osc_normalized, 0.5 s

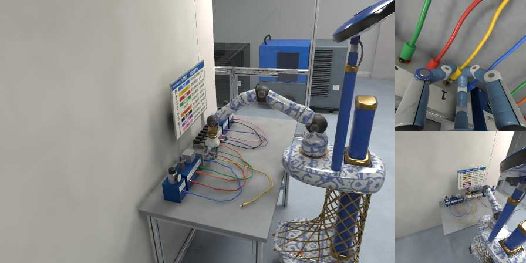R 649 80 874, 6 0 -100, -16 99 0, 7, tips 0 -16 146, 7 7 144, -4 8 142. Base. Camera 41 1687 1928, 36 -82 -45, -93 -36 -7

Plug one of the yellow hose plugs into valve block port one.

[0.007, 0.002, -0.005, -0.005, -0.047, 0.003, 0.61, 0.000, 0.047, -0.048, -0.052, -0.032, -0.074, 0.047, -0.032, -0.068, 0.000, 0.000, 0.000]
